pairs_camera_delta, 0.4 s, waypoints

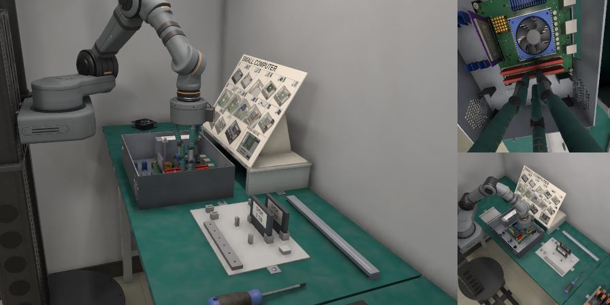R -116 41 1095, -4 93 36, 62 -26 74, 18. Base. Camera 491, 5 -93 -35

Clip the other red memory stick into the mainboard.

position x=-1 y=+14 z=+6 rotation rx=+0.0 ry=-0.1 rz=+0.1 grip=+1 | base forward=+0 left=+0 turn_left=+0.0
